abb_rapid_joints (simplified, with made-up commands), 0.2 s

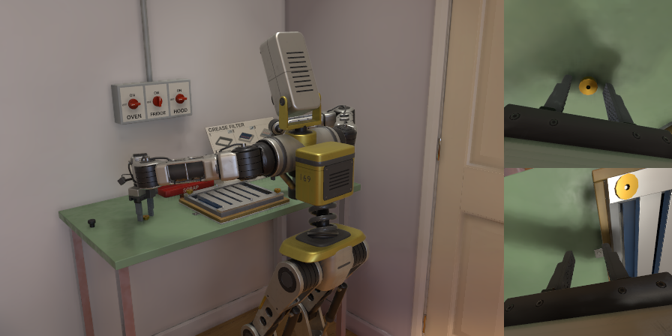R joints 100 55 -101 120 -86 85 64, 379 -207 87, 0 0 -100, 1 100 0, 44. L joints 80 51 -87 75 85 -85 48, 519 340 17, 0 0 -100, 40 -92 0, 50. Torso joints 386. Base. Camera -1016 1067 652, 75 -61 -27, -64 -77 -3
T_ROB_R: MoveAbsJ [100.5,55.0,-101.0,119.6,-86.0,85.2,64.5], v10, fine, tool0;
T_ROB_R: g_MoveTo 43.9;
T_ROB_L: MoveAbsJ [80.2,50.7,-86.6,75.1,85.0,-84.6,47.8], v10, fine, tool0;
T_ROB_L: g_MoveTo 50.3;
Set_torso [385.9];
Set_base [0.0,0.0,0.0];

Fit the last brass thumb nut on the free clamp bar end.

T_ROB_R: MoveAbsJ [99.3,55.1,-99.6,119.6,-86.5,85.8,36.0], v30, fine, tool0;
T_ROB_L: MoveAbsJ [79.9,50.6,-86.6,74.9,84.9,-84.3,47.6], v20, fine, tool0;
T_ROB_L: g_MoveTo 17.8;
